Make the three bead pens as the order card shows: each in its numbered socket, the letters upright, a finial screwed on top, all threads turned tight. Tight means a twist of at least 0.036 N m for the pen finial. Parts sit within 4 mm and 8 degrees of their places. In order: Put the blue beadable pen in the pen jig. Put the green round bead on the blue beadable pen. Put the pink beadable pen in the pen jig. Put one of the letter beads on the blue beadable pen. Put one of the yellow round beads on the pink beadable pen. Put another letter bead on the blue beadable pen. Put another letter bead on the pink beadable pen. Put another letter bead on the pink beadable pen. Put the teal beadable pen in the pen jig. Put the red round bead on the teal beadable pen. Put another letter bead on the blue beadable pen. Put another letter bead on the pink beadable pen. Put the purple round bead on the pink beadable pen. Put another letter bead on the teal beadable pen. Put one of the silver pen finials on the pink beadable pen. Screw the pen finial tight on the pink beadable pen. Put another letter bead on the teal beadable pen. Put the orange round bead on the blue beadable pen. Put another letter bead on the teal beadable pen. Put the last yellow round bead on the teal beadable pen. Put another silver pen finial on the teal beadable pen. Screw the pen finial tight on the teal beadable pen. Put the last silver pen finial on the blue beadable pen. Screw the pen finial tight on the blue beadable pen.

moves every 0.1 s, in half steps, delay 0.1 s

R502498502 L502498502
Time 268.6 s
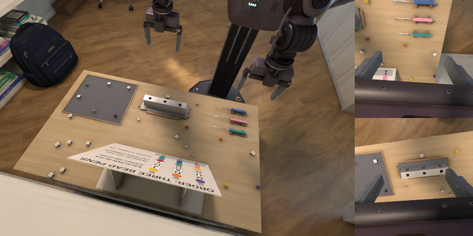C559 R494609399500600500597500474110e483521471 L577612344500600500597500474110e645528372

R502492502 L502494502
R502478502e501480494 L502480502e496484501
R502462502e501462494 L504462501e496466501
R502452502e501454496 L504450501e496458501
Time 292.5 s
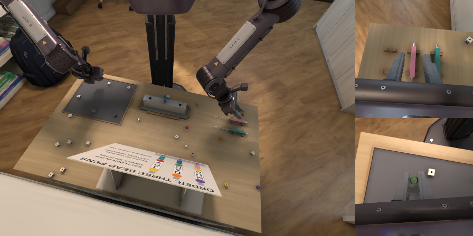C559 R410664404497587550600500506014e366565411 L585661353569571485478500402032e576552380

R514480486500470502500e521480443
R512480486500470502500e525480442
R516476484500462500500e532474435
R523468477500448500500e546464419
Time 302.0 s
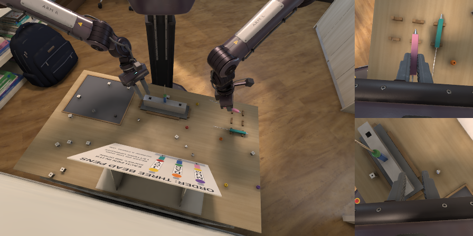C559 R472650365536587467432500427028e377555389 L568651356537593499484506401011e591543389

R406514446500508500500 L395472518519492554500
R406514448500518500500 L387488517517494554500e515514510
R407512450500530500500 L383496517515496554500
R407512450500544500500 L379496518515496554500
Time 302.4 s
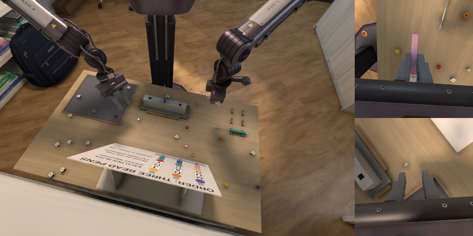C559 R451653353534587464428500431028e367553404 L545644360498599513485513402011e597543393

R407512450498554500500 L384498519515496552500
R407512450498560502500 L393502518514496549500
R407512452500564502500 L413506514511496541500
R409510452500564500500 L439510510508498531500e494532499
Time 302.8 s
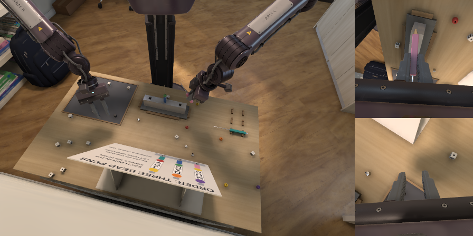C559 R430656342518587454407500464028e365553410 L520644363461589523482517403011e597552394

R409510454500564500500e509498475 L467512506504498518500
R407510454500564502500 L484512504501498508500
R407510456500562502500
R408512458500564500500 L501504504
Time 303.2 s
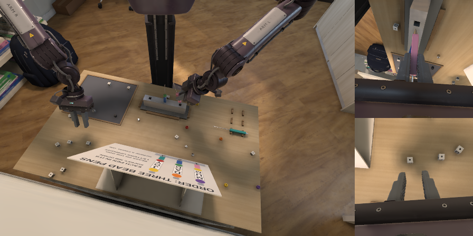C559 R409659330494587451401500512028e366553406 L511646364448582526480518404011e597557393

R412512459498562500500
R418512462498558502500
R432518471500548502500e528512452
R451522478500536500500e528512456
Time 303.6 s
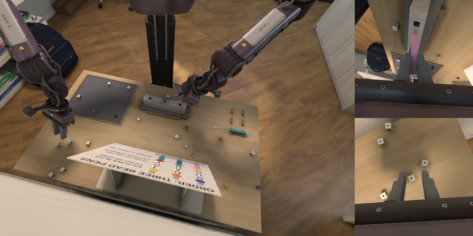C559 R389662321473587458417500556028e370555398 L510647364448581526480518404011e597557393

R472520490500522500500
R488516498500510502500
R496508501
hold
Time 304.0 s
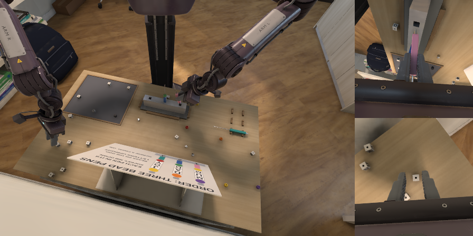C559 R381667317465587465429500570028e374557392 L510647364448581526480518404011e597557394

R502498502
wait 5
R502496502
hold
R502496502 L502500502
hold
hold
